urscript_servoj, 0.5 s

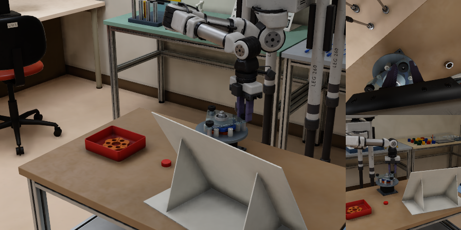R joints 49 104 -87 125 -76 84 102, 617 102 918, -1 0 -100, 44 90 0, 32. Torso joints 598. Base. Camera 2000 778 1591, -75 -52 -40, -56 83 -1
servoj([0.8485, 1.8208, -1.5201, 2.1764, -1.3305, 1.4713, 1.7754])
rq_move(181)
set_torso([0.598])
set_base([0.000, 0.000, 0.0000])

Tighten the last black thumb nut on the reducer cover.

servoj([0.8410, 1.7190, -1.4668, 2.1807, -1.3906, 1.5718, 0.5758])
